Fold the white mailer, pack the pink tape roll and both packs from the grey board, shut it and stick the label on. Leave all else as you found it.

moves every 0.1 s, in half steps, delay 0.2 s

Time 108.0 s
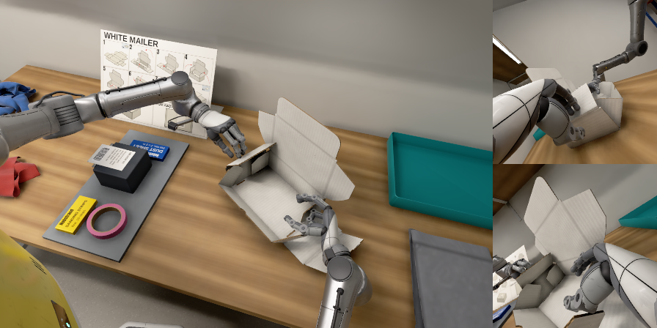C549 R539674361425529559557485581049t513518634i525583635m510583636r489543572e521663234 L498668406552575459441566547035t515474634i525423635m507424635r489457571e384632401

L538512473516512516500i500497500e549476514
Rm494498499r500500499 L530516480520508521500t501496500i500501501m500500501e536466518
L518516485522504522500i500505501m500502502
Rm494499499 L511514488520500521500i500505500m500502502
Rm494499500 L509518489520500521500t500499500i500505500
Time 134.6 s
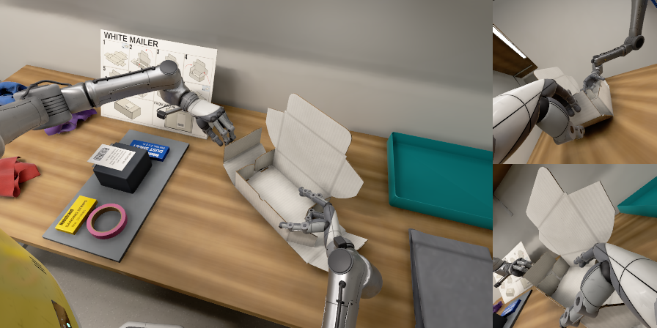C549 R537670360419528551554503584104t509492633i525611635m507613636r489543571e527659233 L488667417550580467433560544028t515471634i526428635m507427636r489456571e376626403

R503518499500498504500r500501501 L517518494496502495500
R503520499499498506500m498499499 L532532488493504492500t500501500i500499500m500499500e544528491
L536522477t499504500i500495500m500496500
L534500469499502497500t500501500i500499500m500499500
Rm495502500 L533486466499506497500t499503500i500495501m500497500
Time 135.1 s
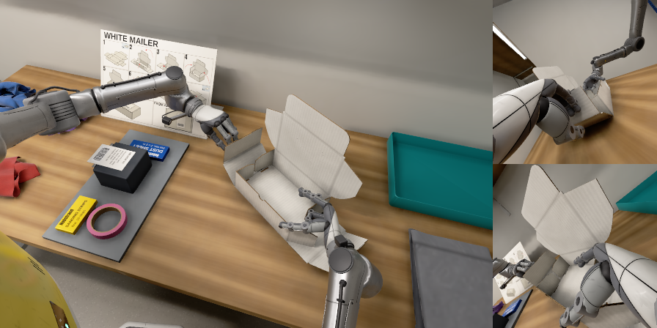C549 R537671360418527550554507584103t509492633i525611635m510611635r489544571e527659234 L492671415552577464436564543029t515472634i526427635m507427636r489456571e381629402

R502518497 L538484466498510499500t500501500i500497501m500499500
Rm494502500 L544486467498516499500t499504500i500493500m500496500
L549490470500518500500t499507500i500490500m500493500
R504518498m493501500 L551502467504516505500i500490500e563490506
L547510467508514509500i500493500
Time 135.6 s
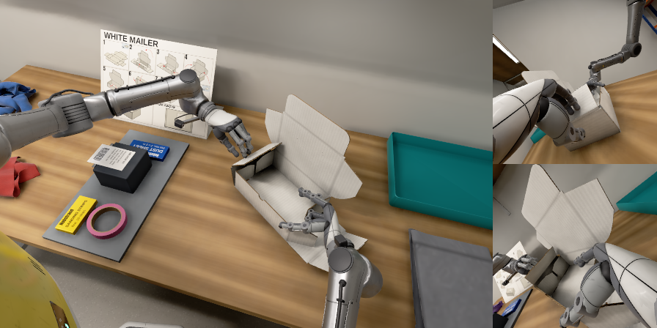C549 R537671360418528550554506584103t509492633i525611635m509612635r489544572e527659234 L502668406550576458442566548039t514476634i526421635m507422636r489456571e389631402

L535512474515512513500i500498500
Rm494501500 L526512483518508517500i500503500
Rm493501500 L515510490513504514500i500504500
L507506495
Rr500499499 L504502498503500502500
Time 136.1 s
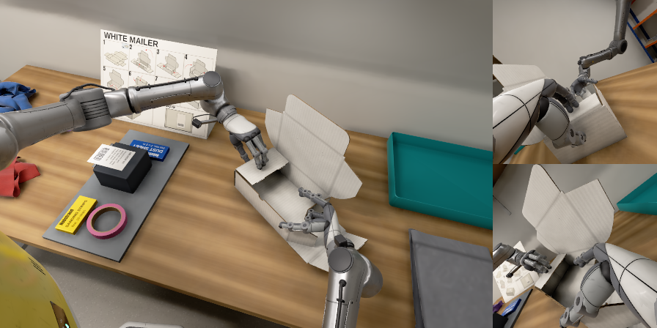C549 R537671360418528550553506584104t509492633i525611635m508613635r489544572e527659234 L511671400537585461442553561050t513482634i526415636m507417635r489456571e402627403

Li500501500
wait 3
Rr500501501
hold
hold
R500520496 Lm501501500
R498520492 L503502499501500503500t500498500i500502500
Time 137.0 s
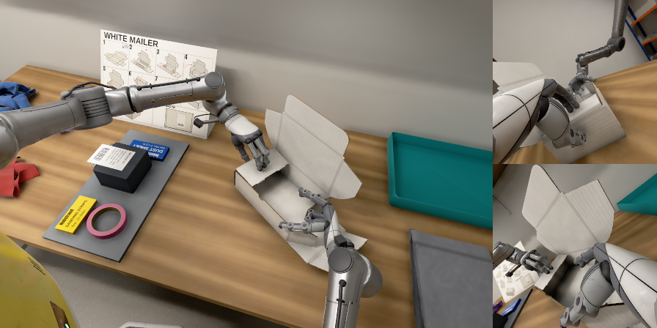C549 R537671360418528550553505584104t509492633i525611635m507613636r489543571e527659234 L511671399535586463441551562049t513482634i526417636m507416636r489456571e403626404

L505502496507500508500t500499500i500501500m500501500
R500518496 L507502492515500513500t501492499i500504499m499504499r500500499
L508502491518500517500t500493499r500500498
L508504493520500518500t500494499r500500498
L507506495522500522500t500494499i500503500m500503500r500500498
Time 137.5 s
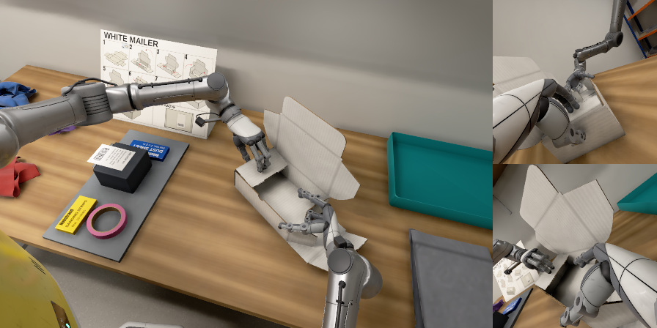C549 R537671359418528550553506585103t509493633i525611635m507613636r489544571e527659233 L512672399529591469438542566042t514478634i526420635m507418635r489456570e404624405

L505510496526500524500t500494499e522460515
L504512498521500519500t500495499m500503500
L502512501515500513500t500495499i500502500m500503500
Rm495501499 L498512503t499496500
L497510505t499497500i500502500m500502500
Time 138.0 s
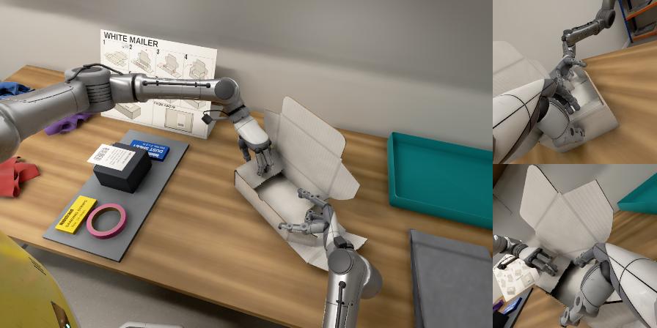C549 R537671359418528550553505585103t509493633i525611635m506613636r489544571e527659233 L512674399512599488432517571035t515474633i526423635m507422634r489456568e408615408

Rm495501499 L496508507498500499500t499497500i500502500m500503500
L497508510497502498500t499497500i500503500m500503500
L499508511497514498500t499497500m500503500
L502508513498526499500t500497500i499503500
L503504511500520500500t500498499
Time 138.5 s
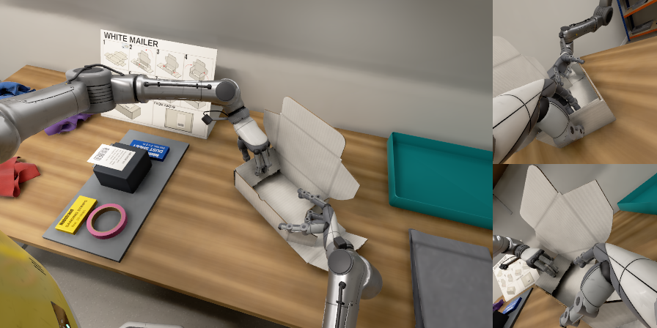C549 R537671359418528550553505585103t509493633i525611635m507612635r489544572e527659233 L511676401511599488434516573029t515469633i526425635m507424635r489456568e408615408

L501502505500508500500t500497499i499505499m500504499
R501514498498502508500 Lt500498499m500504499
Lt499499500i500505499
Lt499498500i500505499m500504499
Rm494501500 Lt499497500i500506499r500500499
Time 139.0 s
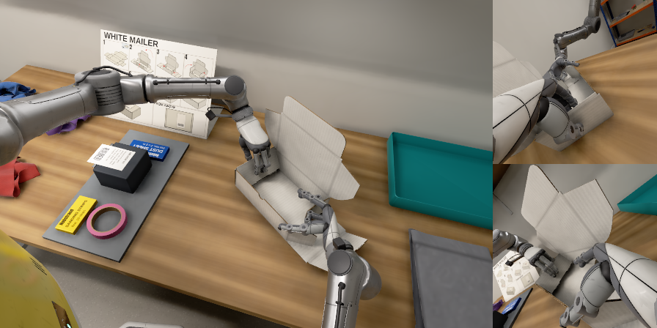C549 R537671359418528550553504585103t509492633i525611635m507613635r489544572e526660233 L512677402510599486443517580024t516466633i525425635m507426635r489456568e414616407

Lt500496499m500505499
Rr500499500 Lt500495499i499507499m500505499
L497508501502500504500t500494499i499507499m500506499r500499499
L498514499506500506500t500493498i499508498m500506498
Rm493501500 L501518498511500509500t500492498i499508498m500507498
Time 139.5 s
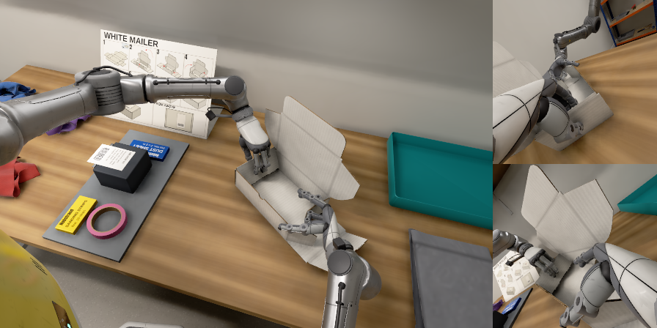C549 R537671359418528550553504585103t509492633i525611635m507613635r489543572e526660233 L512677402510599486443517580019t516463633i525428635m507428635r489456567e414616407

Rr500501500 L501524498515500511500t500491497r500500499
L499526497515500511500t500490497i499507499
L499528497514500512500t500489497i499508499m500506499
L499528497514500512500t500488496i499508498
Rm494499500 L499528497512500511500t501486496i499508498m499506499r500500502
